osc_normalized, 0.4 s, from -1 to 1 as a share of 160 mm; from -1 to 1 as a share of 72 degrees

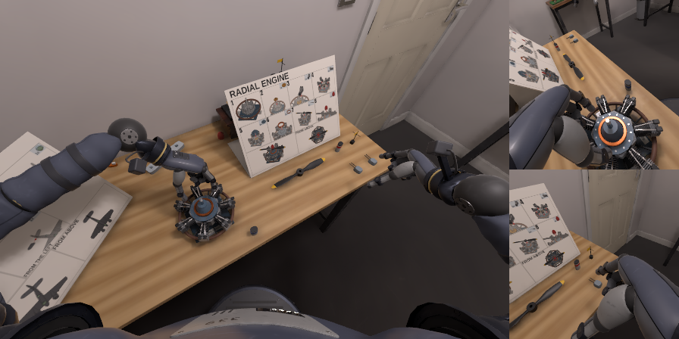R 449 -330 171, 35 51 -79, 82 -57 0, 69, tips 15 -12 123, 16 101 125, 6 44 75, -10 40 66, -21 39 60. L 407 153 117, -32 -9 -94, -34 94 3, 43, tips 15 -7 124, 15 -86 125, 7 -43 74, -10 -40 66, -21 -39 59. Base. Head 0 54. Camera 123 0 625, 58 0 -81, 0 -100 0

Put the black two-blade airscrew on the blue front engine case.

[0.209, 0.289, -0.129, -0.028, 0.002, 0.285, 0.10, -0.001, 0.106, 0.003, 0.000, -0.097, 0.007, 0.000, 0.000, 0.000, 0.000, 0.000, 0.000, 0.000, 0.000, 0.000, 0.059, 0.184, 0.257, -0.032, 0.025, 0.243, 0.12, 0.000, 0.000, 0.000, 0.000, 0.000, 0.000, 0.000, 0.000, 0.000, 0.000, 0.000, 0.000, 0.000, 0.000, 0.000, 0.000, 0.000, 0.000, 0.000, 0.000]
